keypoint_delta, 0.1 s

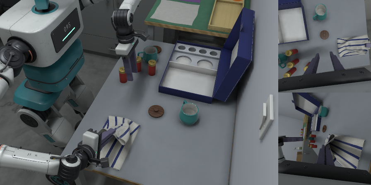R -116 834 588, 38 45 80, -14 89 -43, 3. L -38 756 837, 11 99 -8, -31 -4 -95, 46. Base. Camera 945, -1 72 69, 100 1 0

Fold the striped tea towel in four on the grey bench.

R490529470499502500500494504 L485522453499499498499501498 B500500500
